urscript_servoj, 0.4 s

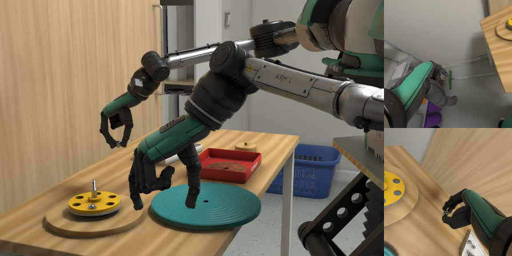R joints 61 71 -68 98 49 -58 50, 542 -390 926, -2 -5 -100, 97 -24 -1, 11, tips 14 33 124, 24 58 126, 6 59 125, -10 42 57, -22 41 52. L joints 62 71 -65 136 47 -77 65, 422 199 1000, 0 0 -100, -100 0 0, 40, tips 15 -9 124, 15 -85 126, 6 -44 74, -10 -40 66, -21 -39 60. Torso joints 308. Base. Camera 416 922 1292, -5 -97 -25, -100 5 -1
servoj([1.0615, 1.2306, -1.1902, 1.7130, 0.8486, -1.0120, 0.8707]) # right
rq_move(227) # right
set_thumb([0.014, 0.033, 0.124]) # right
set_index([0.024, 0.058, 0.126]) # right
set_middle([0.006, 0.059, 0.125]) # right
set_ring([-0.010, 0.042, 0.057]) # right
set_little([-0.022, 0.041, 0.052]) # right
servoj([1.0884, 1.2406, -1.1280, 2.3652, 0.8185, -1.3395, 1.1319]) # left
rq_move(147) # left
set_thumb([0.015, -0.009, 0.124]) # left
set_index([0.015, -0.085, 0.126]) # left
set_middle([0.006, -0.044, 0.074]) # left
set_ring([-0.010, -0.040, 0.066]) # left
set_little([-0.021, -0.039, 0.060]) # left
set_torso([0.308])
set_base([0.000, 0.000, 0.0000])

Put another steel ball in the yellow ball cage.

servoj([1.1406, 0.9387, -1.2237, 1.6262, 0.7639, -1.1217, 0.8654]) # right
rq_move(255) # right
set_thumb([0.015, 0.042, 0.122]) # right
set_index([0.023, 0.053, 0.124]) # right
set_middle([0.006, 0.055, 0.124]) # right
set_little([-0.021, 0.041, 0.052]) # right
servoj([1.0896, 1.2422, -1.1264, 2.3661, 0.8213, -1.3394, 1.1313]) # left
set_torso([0.307])
